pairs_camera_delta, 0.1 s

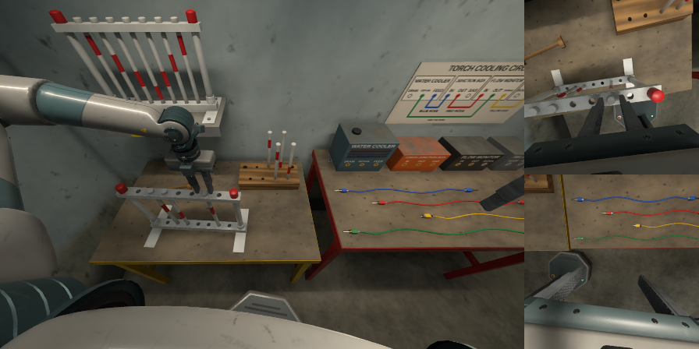R 584 75 389, 0 65 76, 99 11 -10, 128. L -203 52 612, 0 65 76, 100 5 -4, 36. Base. Camera 827, 0 -65 -76

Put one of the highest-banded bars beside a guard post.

R: position x=+0 y=+0 z=+0 | L: position x=+22 y=-35 z=-8 rotation rx=-0.1 ry=-0.4 rz=-0.3 | base forward=+0 left=+0 turn_left=+0.0
